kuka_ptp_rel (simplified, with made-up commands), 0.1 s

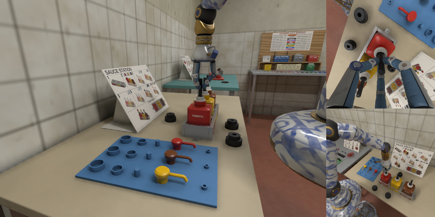R joints -4 23 -35 110 17 51 -42, 448 -171 203, 2 1 -100, 100 5 2, 9, tips 0 -11 147, 12 7 147, -10 6 146. Torso joints 568. Base. Camera 346 524 314, 34 -90 -29, -94 -35 -2

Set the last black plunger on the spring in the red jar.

PTP_REL {A1 0.17, A2 0.31, A3 0.15, A4 0.02, A5 0.21, A6 -0.28, A7 -0.17}
GRIP(0.0)
